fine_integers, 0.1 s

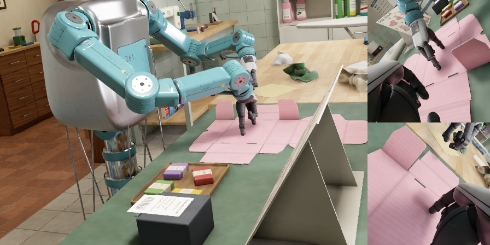R 505 -1 15, 1 1 -100, 8 100 1, 62, tips 15 -7 124, 15 97 126, 6 43 74. L 459 214 69, 8 -15 -99, -46 87 -17, 14, tips 17 -27 106, 17 -67 107, 6 -44 74. Base. Camera 933 -1423 501, -40 87 -29, 92 38 -13
50532,-115,1527,1324,31306,189,6225,1519,-716,12385,1532,9668,12575,607,4350,7412,45905,21426,6896,-7493,30022,-2574,1389,1716,-2661,10627,1747,-6741,10740,622,-4359,7415,0,0,0

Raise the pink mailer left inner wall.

50438,-268,127,1342,31363,-5,5960,1515,-216,12483,1528,10044,12507,610,4353,7336,46697,24318,2989,-8546,29781,-2138,1386,1707,-2641,10627,1665,-6795,10734,621,-4360,7427,4,0,-1
